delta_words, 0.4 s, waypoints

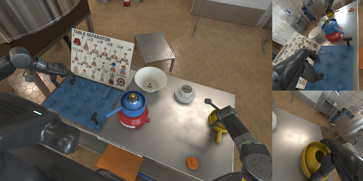R 471 793 408, 3 100 2, 79 -4 61, 96, tips 15 -28 114, 22 121 115, 4 121 118, -13 118 115, -28 112 97. L -349 615 511, 0 100 1, -92 0 -38, 42, tips 15 -18 125, 23 -75 126, 6 -75 125, -10 -40 66, -22 -39 59. Base. Camera 810, 1 79 61, 100 -1 0

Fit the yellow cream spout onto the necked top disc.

R down 3 near 1 tipaway 0t499504501i499495501m500497500r500498501l500501499 L away 1t500500499i500500500m500500500r500500500l501500499 B500500500
